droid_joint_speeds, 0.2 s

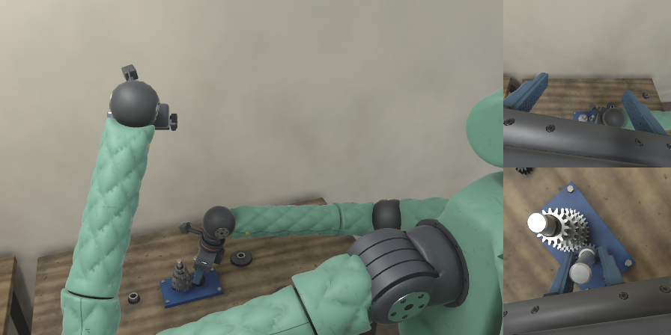R joints 58 -15 -79 78 -133 82 23, 601 501 870, 15 31 -94, 90 -44 0, 34. L joints 9 71 41 126 -98 90 13, 562 587 1381, 80 -11 -59, -20 -98 -8, 110. Torso joints 712. Camera -438 647 1852, 82 -25 -52, -30 -95 -2

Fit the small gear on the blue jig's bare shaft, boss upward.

[0.01, 0.01, 0.00, 0.03, 0.01, 0.02, 0.02, 0.65, 0.00, 0.00, 0.00, 0.00, 0.00, 0.00, 0.00, 0.00, 0.000]
